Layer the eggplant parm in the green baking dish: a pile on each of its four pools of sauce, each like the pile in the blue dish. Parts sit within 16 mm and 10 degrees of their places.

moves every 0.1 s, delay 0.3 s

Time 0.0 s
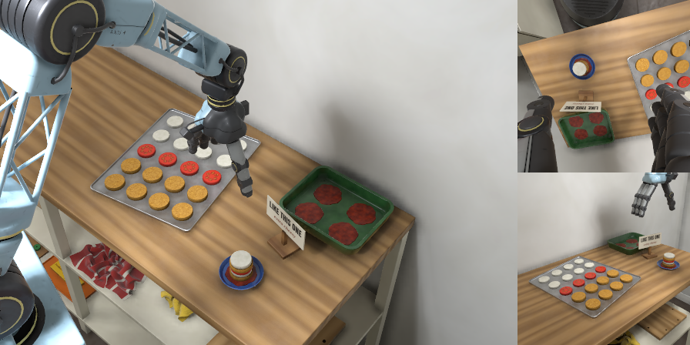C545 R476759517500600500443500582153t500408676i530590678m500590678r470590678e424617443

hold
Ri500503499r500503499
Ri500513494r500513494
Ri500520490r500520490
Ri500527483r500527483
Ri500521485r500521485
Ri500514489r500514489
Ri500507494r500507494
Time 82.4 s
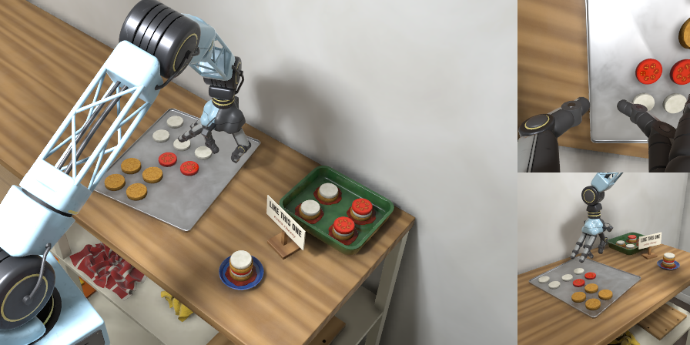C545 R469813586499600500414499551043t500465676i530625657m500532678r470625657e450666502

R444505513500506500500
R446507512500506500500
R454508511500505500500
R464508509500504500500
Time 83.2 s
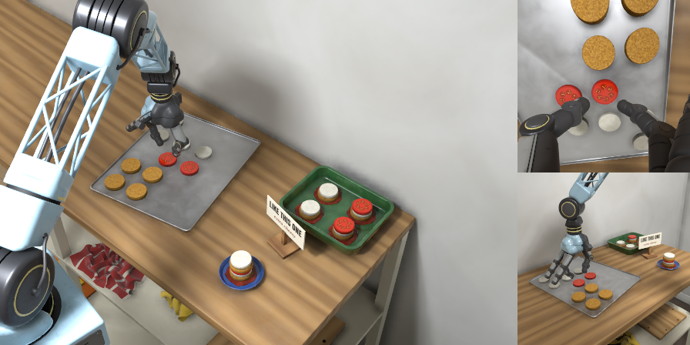C545 R429819597500600501424499564043t500465676i530625657m500532678r470625657e426666515

R500502500
R501512499
R502522499t500502500m500498500
R501522499t500505500m500495500
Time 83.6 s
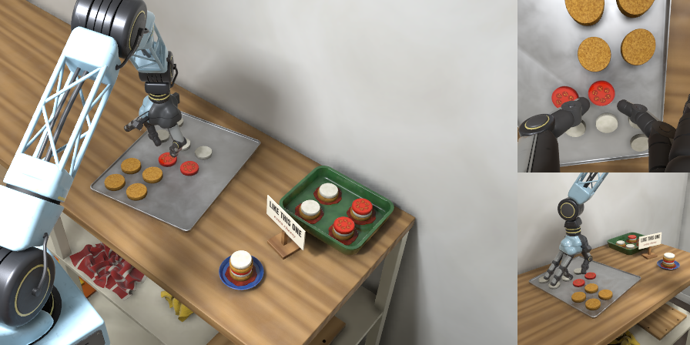C545 R429819597499600501424499564043t500465676i530625657m500532678r470625657e425666516

R500514500m500495500
R500505499t500505500m500495500
R500502499t500505500m500495500
Rt500505500m500495500
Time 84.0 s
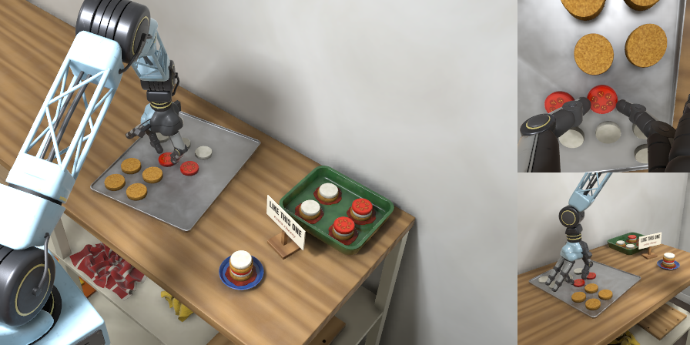C545 R429826597499600501423499564038t500468676i530625657m500529678r470625657e426671518

Rt500502500m500496499
Rt500505499i500497503m500491498r500497503
Ri500493506r500493506
R500501499t500504499i500491507m500492498r500491507
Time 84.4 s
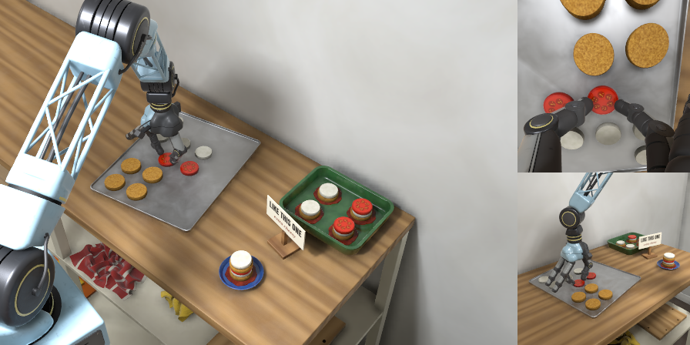C545 R429826597499600501423499564032t500472676i530625657m500527679r470625657e426671519

R500494499i500492506r500492506
R502485499i500492506r500492506
R513475496i500492505r500492505
R525471492i500493505r500493505e511481484
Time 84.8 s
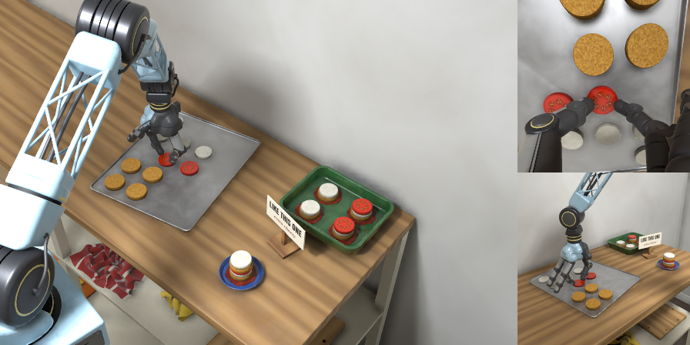C545 R429826597499600501423499564030t500473676i530617663m500526678r470617663e425671519

R540475487i500494503r500494503e519484481
R549481484i500495503r500495503e525489481
R555487483e529494481
R556490483i500497502r500497502e529497482
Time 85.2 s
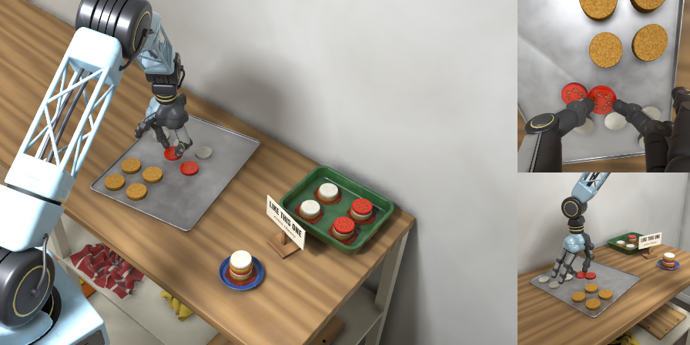C545 R435817595499600501423499564028t500473676i530608669m500524678r470608669e428666514

R555494482e529501483
R555495482e528502483
R556496482e528504484
R556496483
